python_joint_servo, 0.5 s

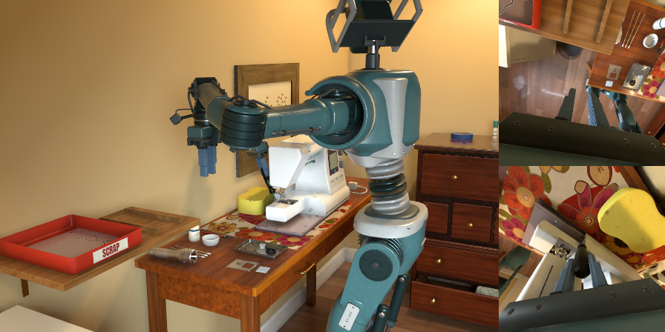R joints 78 35 -89 63 -95 100 157, 518 -300 944, -29 -15 -94, 76 -63 -14, 25. L joints 91 77 -79 123 97 -99 46, 358 328 1095, 1 -1 -100, 1 -100 1, 24. Torso joints 470. Base. Camera -365 1397 1382, 48 -85 -21, -87 -49 -2
right.servo_j([1.370, 0.616, -1.559, 1.103, -1.665, 1.738, 2.734])
right.gripper.move(0.025)
left.servo_j([1.585, 1.347, -1.378, 2.139, 1.685, -1.736, 0.808])
left.gripper.move(0.024)
torso.move(0.470)
base.move(0.000, 0.000, 0.000)

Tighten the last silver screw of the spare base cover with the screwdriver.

right.servo_j([1.374, 0.623, -1.558, 1.115, -1.662, 1.739, 2.426])
right.gripper.move(0.000)
left.gripper.move(0.025)
